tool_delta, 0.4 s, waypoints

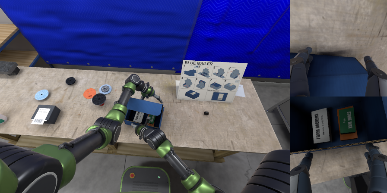R -12 835 290, 1 90 44, 95 13 -30, 126, tips 0 -75 145, 12 75 146, -12 74 147. L 44 834 485, 23 97 -9, 97 -24 -9, 126, tips 0 75 145, 12 -74 146, -12 -74 146. Base. Head 3 57. Camera 1792, 0 84 54, 100 0 0

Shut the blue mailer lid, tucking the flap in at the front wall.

R513522507510517479500t500500500i500499501m500500500 L500500500500500500500t500499500i500500500m500500500 B500500500
